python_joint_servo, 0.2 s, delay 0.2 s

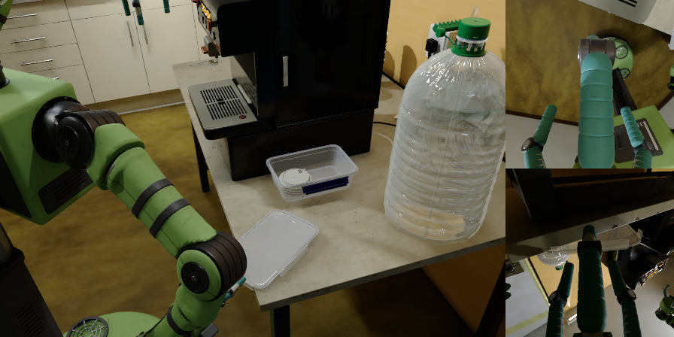R joints -22 66 -86 100 90 112 118, 166 -399 6, 97 -23 1, 21 84 -50, 56. L joints 140 -4 -123 49 -32 102 -136, 477 -7 450, 0 0 -100, 0 -100 0, 102. Torso joints 640. Camera -347 -787 754, 70 42 -58, 48 -87 -6
right.servo_j([-0.386, 1.156, -1.494, 1.753, 1.567, 1.950, 2.060])
right.gripper.move(0.056)
left.servo_j([2.443, -0.069, -2.140, 0.854, -0.552, 1.780, -2.373])
left.gripper.move(0.102)
torso.move(0.640)

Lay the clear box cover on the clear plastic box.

right.servo_j([-0.418, 1.163, -1.416, 1.757, 1.568, 1.898, 2.066])
left.servo_j([2.443, -0.068, -2.140, 0.860, -0.552, 1.775, -2.371])
torso.move(0.641)
